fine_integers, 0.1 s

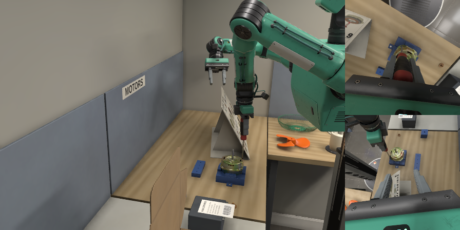R 434 -316 1213, 0 68 -74, 100 0 0, 50. L 340 -101 1053, -7 1 -100, -2 100 1, 29. Base. Camera 660 1187 1563, -1 -95 -32, -100 1 0
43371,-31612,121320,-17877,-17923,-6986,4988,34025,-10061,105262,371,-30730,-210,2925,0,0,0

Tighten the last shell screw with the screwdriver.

43465,-31545,121334,-17876,-17928,-6978,4988,34064,-9874,104884,-7515,-29851,-482,45,7,-4,1
